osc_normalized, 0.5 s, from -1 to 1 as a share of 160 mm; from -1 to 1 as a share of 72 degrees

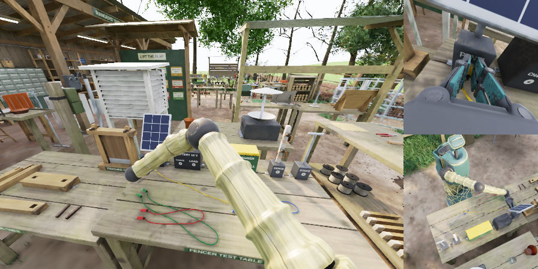R 944 182 72, 88 -29 -37, -31 -95 0, 13. Head -10 26. Camera 141 -15 656, 89 -15 -44, -17 -99 0

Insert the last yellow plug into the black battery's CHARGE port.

[-0.045, -0.004, 0.029, 0.002, 0.002, 0.004, 0.50, 0.000, 0.000]
